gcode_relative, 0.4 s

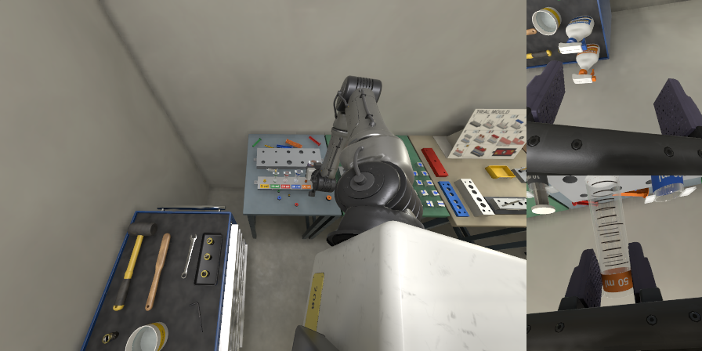R 103 -592 189, 26 -77 -58, 95 32 0, 30. L 337 487 673, 0 0 -100, 0 100 0, 94. Base. Head -71 60. Camera 182 -64 919, 16 -48 -86, -95 -32 0

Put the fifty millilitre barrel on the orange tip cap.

T1 G91 G1 X-2.4 Y-0.1 Z-35.2 A-0.8 B-0.1 C-0.6 S22.0
